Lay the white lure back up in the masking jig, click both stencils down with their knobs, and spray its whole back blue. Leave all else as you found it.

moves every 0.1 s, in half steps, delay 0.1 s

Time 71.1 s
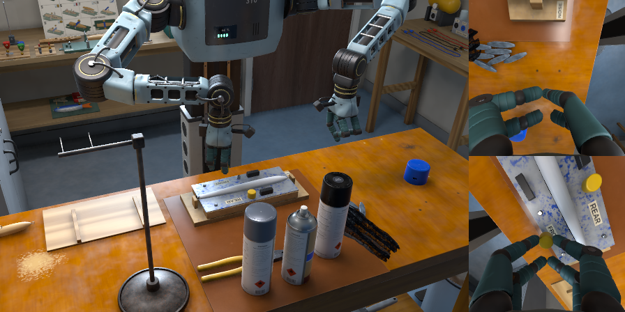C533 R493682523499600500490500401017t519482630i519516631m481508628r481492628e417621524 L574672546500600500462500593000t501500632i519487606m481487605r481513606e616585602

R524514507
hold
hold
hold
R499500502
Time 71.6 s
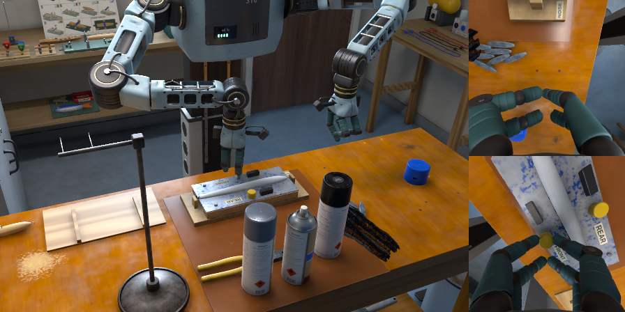C533 R500684525500600500490500401017t519482630i519516631m481508628r481492628e424624522 L574672546500600500462500593000t501500632i519487606m481487605r481513606e616585602

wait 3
R496500502
hold
R496500502
hold
hold
R498500499
R499502497
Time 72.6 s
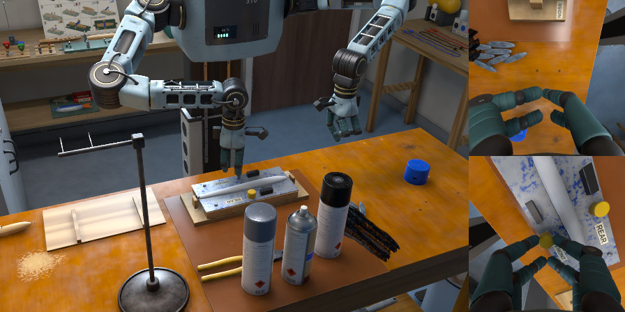C533 R500685525500600500490500401017t519482630i519516631m481508628r481492628e424624523 L574672546500600500462500593000t501500632i519487606m481487605r481513606e616585602

R501504498e505494496
R501508498
R500510500
R500510500
R499510502
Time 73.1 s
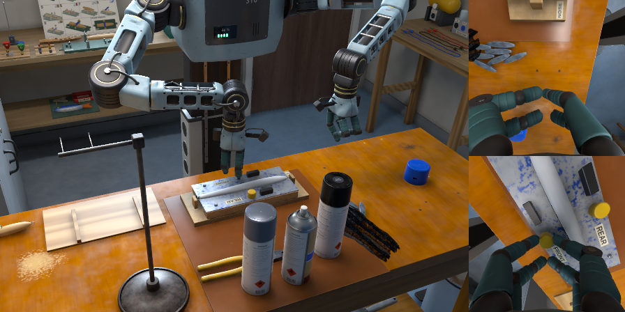C533 R500686524500600500490500401017t519482630i519516631m481508628r481492628e424623522 L574672546500600500462500593000t501500632i519487606m481487605r481513606e616585602

R499510502
R499510502
R499510502
R497508501
hold
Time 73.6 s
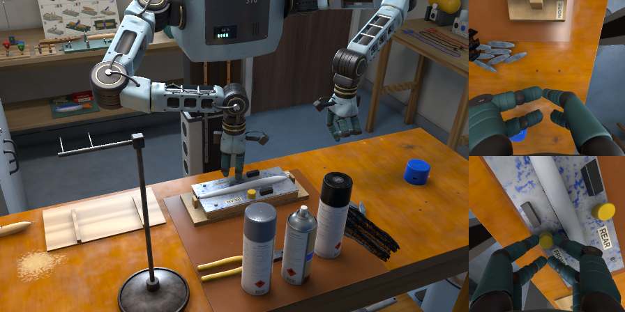C533 R500688524500600500490500401017t519482630i519516631m481508628r481492628e424624523 L574672546500600500462500593000t501500632i519487606m481487605r481513606e616585602

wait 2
Rt500503500i500495499
Rt500499500i500499500
Rt500498500i500502500m500502500r500498500
Rt500496500i500504500m500504501r500496501
hold
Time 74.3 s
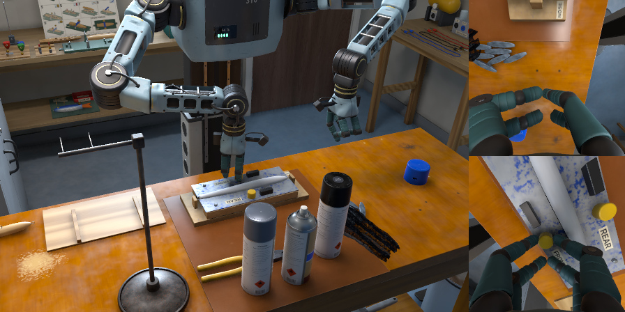C533 R500689524500600500490500401020t519480631i519517631m481509628r481491628e424624523 L574672546500600500462500593000t501500632i519487606m481487605r481513606e616585602

Rm500503500r500497500
Rt500501500i500503500m500508501r500492501
Rt500501500m500509502r500491502
R499494502t500500501m500508502r500492502
R499484502t500499500r500494501
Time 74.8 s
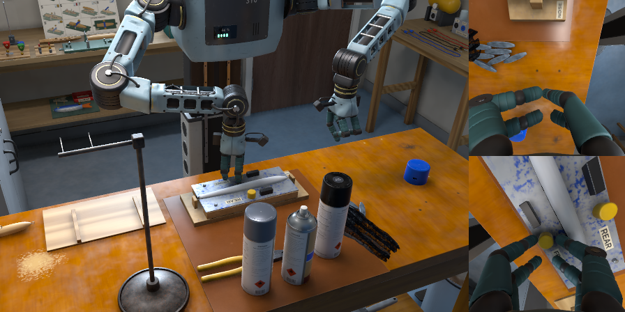C533 R500689524500600500490500401026t519479631i519521631m481517630r481483630e424624523 L574672546500600500462500593000t501500632i519487606m481487605r481513606e616585602

R497466501t500499500m500503501r500497501 L496500500
R495448497r500498501 L487500495
R483438485496504495500 L469500482
R463440469493508491500m500501500 L445502463
R440448448489514487500 L421504446
